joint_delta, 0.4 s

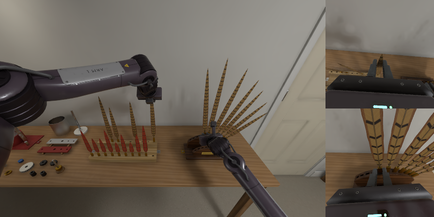R joints 17 31 -19 101 -6 -53 -147, 673 -255 140, 86 -7 -50, 0 -99 14, 15. L joints 121 13 -113 72 -61 -5 150, 722 59 349, 70 0 -71, 0 -100 0, 16. Torso joints 697. Base. Head 0 31. Camera 148 -1 650, 85 0 -53, 0 -100 0

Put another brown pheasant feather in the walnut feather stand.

R482508408580619443484511 L554516522548453522527496 B500500500
